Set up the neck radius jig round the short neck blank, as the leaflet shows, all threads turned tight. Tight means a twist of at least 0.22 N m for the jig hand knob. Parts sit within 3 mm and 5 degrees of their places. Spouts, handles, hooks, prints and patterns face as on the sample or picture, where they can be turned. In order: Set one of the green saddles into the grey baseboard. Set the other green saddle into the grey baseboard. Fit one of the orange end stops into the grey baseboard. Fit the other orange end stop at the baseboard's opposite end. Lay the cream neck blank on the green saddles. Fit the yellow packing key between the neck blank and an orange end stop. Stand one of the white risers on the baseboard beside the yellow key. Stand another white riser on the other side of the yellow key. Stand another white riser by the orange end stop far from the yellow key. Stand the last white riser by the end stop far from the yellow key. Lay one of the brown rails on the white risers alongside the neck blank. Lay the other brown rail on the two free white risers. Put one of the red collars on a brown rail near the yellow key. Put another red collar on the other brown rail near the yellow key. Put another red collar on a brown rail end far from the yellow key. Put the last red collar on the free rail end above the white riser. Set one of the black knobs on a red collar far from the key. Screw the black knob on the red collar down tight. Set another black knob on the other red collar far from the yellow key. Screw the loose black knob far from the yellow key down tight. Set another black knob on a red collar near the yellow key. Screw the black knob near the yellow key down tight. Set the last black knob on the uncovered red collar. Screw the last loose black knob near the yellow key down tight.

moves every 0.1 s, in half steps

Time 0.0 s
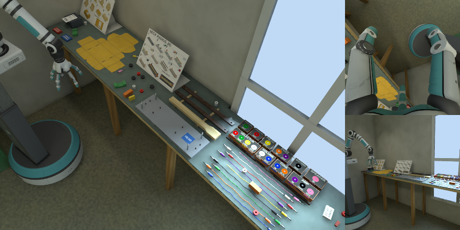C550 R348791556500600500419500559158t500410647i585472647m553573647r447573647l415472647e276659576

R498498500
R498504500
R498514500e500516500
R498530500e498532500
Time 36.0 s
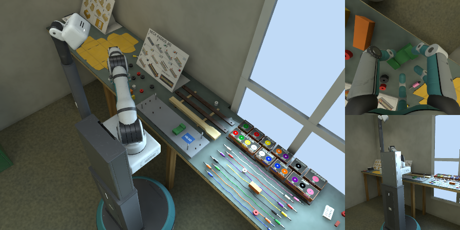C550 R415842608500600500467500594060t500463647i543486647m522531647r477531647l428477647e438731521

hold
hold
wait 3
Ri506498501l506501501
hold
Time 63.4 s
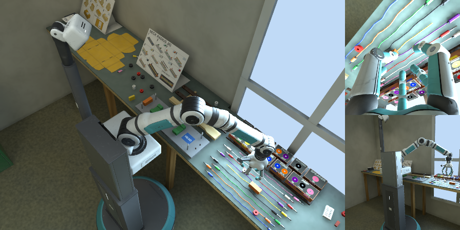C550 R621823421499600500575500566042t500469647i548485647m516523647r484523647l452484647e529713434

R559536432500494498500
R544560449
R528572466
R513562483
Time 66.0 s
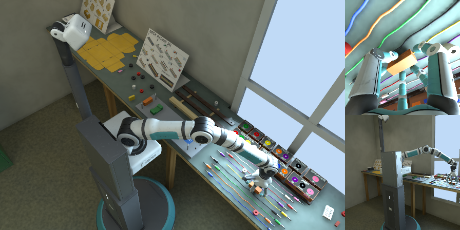C550 R630851412500600500574500567042t500469647i548485647m516523647r484523647l452484647e542739427

R496502499
hold
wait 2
Rt500503500i496501500m498497500r503496500l504501500
Rt500507500i492502500m496494500r505494500l507503500
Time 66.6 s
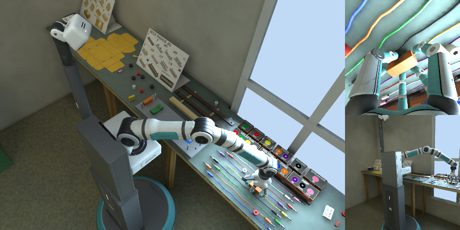C550 R630851412500600500574500567039t500471647i547485647m516522647r485521647l453484647e542739427

Rt500510500i490503500m494491500r507491500l510503500
Rt500511500i488504500m494491500r504495500l511504500
Ri488504499m496495499r504494499l511504499
Rt500502499i496501499r502496498l504501499
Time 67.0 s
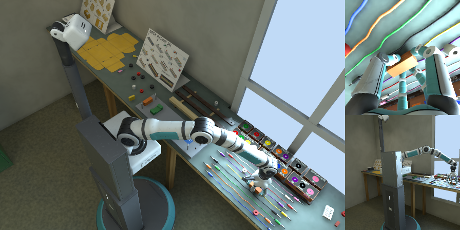C550 R630851412500600500574500567025t500478648i540488648m511517648r489517648l459487648e542739427

Rt500504497i491502497m496493495r505491495l509502497
Rt500507495i487503495m493489492r508487492l513503495
Rt500509495i485504495m493489493l515504495
Rm495490494
Rm496491495r506489494l514504496
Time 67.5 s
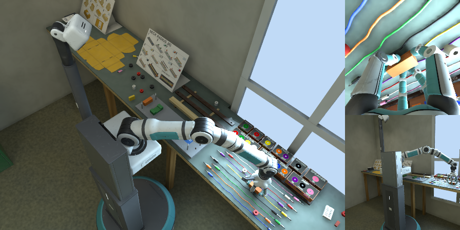C550 R630851412500600500574500567022t500478647i540487647m509515646r491515647l459487647e542739427

Rr505489494
Rm497490495
R498486500
R498468500
R496442503500496500500
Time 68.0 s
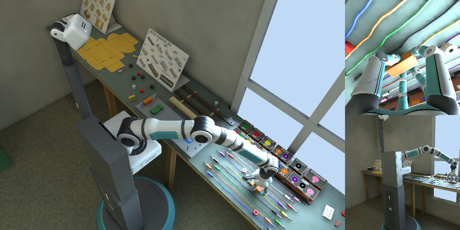C550 R630848412500600500574500567022t500478647i540487647m510515646r491515647l459487647e542738428

R492416503500490500500
R482404511500480500500
R466406525500468500500m498490496r504488494
R447422542500460500500
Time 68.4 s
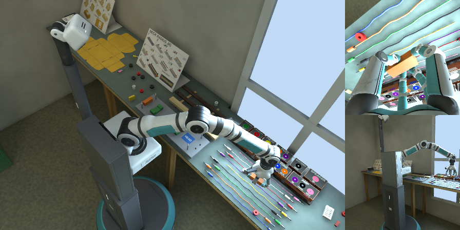C550 R625827416500600500560500580022t500478647i540487647m510515646r490515647l459487647e535723430

R429446556500456500500
R420468563500452500500
R416486566500448502500
R415494566500446502500
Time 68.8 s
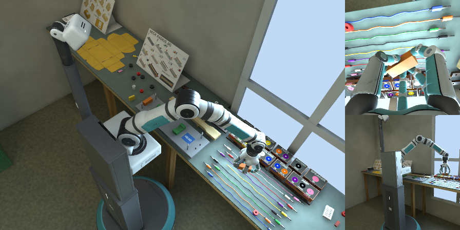C550 R608822430500600500526500597022t500478647i540487647m510515646r490515647l459487647e523706436

R415498566500444500500i485503495m499490495r503489494
R415498566500442500500
R415498566500444502500
R415496566500446502500
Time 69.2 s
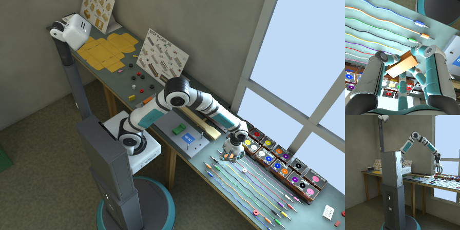C550 R589822445500600500482500598022t500478647i540486647m510514646r491515646l459487647e512695443

R415496566500446500500i485505495m500491496r502489495
R413498567502448500500
R415498566502452502500
R415500566500458502500
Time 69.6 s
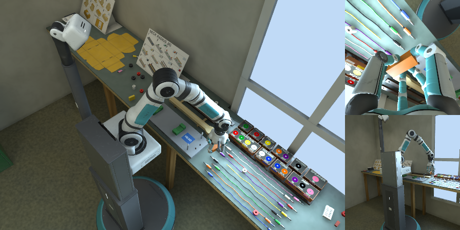C550 R573822459500600500449500586022t500478647i540486647m510515646r490515646l459487647e500688448

R416502566500464502500t500510495m500491497r501489495l515503495
R418514562500472502500
R423534559500484500500
R441552545502494500500
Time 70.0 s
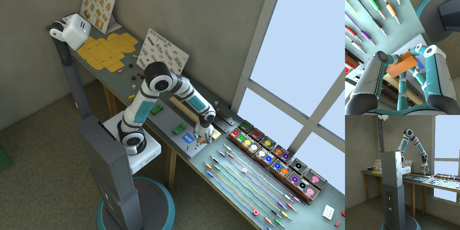C550 R553827475500600499432501573023t500478646i540487647m510515646r490515646l460487646e493685453

R468564524
R489560506
R498542498
R500526498
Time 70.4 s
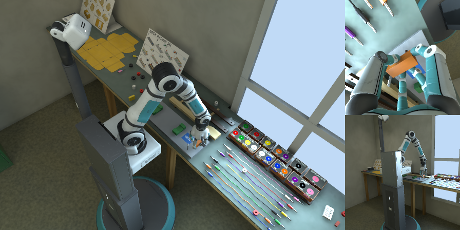C550 R551839477500600500432500573023t500478646i540487647m510515646r490515646l460487646e500689458

R498518498
R500512498
R500506498r500489495l514503496
hold
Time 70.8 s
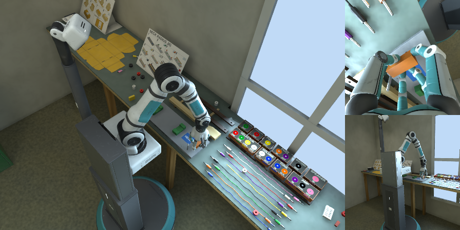C550 R551841477500600500432500573023t500478646i540487647m510515646r490515646l460487646e503691459

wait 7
R500498498
hold
Ri485503495r501490496
hold
hold
R502504498
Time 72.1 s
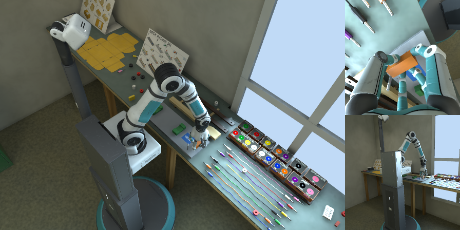C550 R551841477500600500432500573023t500478646i540487647m510515646r490515647l460487646e503691459

R502508498
R502510498
R500510498
R500510498
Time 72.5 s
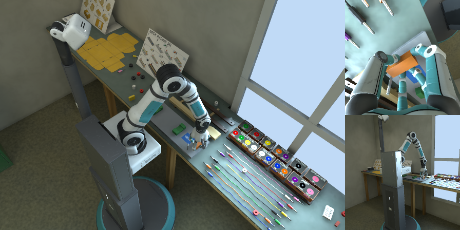C550 R551844476500600500432500573023t500478646i540487647m510515646r490515647l460487646e505692459

R500510498498500498500
R500512498
R500514498
R500508498
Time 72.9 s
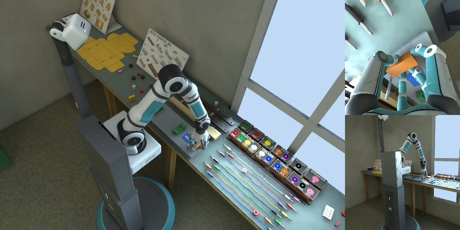C550 R551847476500600499432501573023t500478646i540487647m510515646r490515647l460487646e507694460

hold
Rm501491497l515502496
hold
Rt500497499i504499500m501502500r499502500l496499500
hold
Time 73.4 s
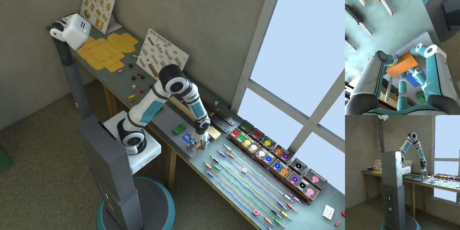C550 R551847476500600499432501573025t500476646i542486647m511516646r490516647l458486647e507694460

Rt500497499i504499500r498502500l496499500
Rt500497499i505498500m502501500r497501500l496499500
Rt500495500m503501500r497501500l496499500
Rt500495501i504499500r498502500l496499500
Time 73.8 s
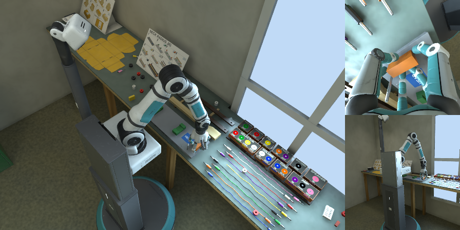C550 R551847476501600499432501573032t500472645i547485647m513518646r487518647l454485647e507694460

Ri502499500m502502500r499502500
Rm501502500r499502500
R498500498m501502500r499502500
Rm501502499
Rm501502500r498502500
Rm502503500
Rm502503501r498502500
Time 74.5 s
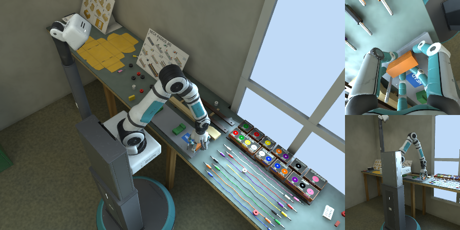C550 R551847476501600499432501573039t500470646i548484647m515521646r485521647l452485646e507694460

R500496498r498502500
R500482498
R500466498
R498446498
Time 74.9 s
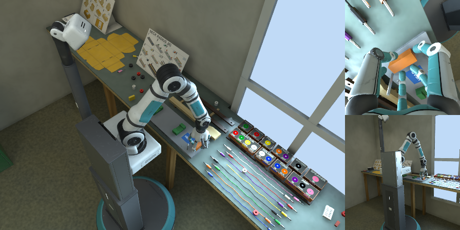C550 R551842476501600499432501573042t500470646i548484647m516523647r483523647l452485646e504692459

R498430498
R498424498
R498428498502500502500
R500444498
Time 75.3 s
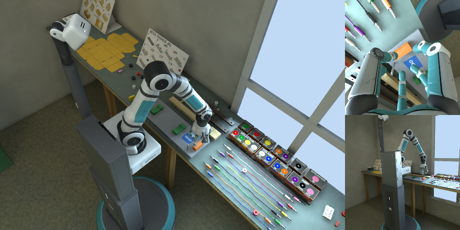C550 R551828476501600500432501573042t500470646i548484647m516523647r483523647l452485646e492685455

R502462498
R500482500
R500494500
hold
